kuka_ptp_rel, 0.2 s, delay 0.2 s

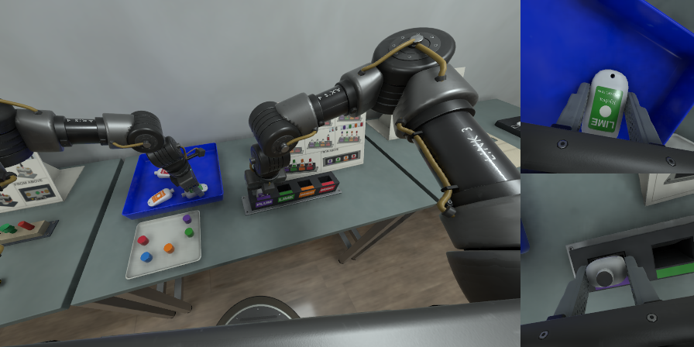R joints 108 6 -109 115 -69 -7 7, 479 -37 83, 27 6 -96, 18 -98 -1, 43. L joints 100 32 -117 102 -55 3 -84, 548 201 20, 10 -19 -98, -89 -45 -1, 43. Torso joints 704. Base. Camera 129 -6 549, 67 -5 -74, -7 -100 0

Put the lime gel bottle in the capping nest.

R: GRIP(59.1)
L: GRIP(32.9)
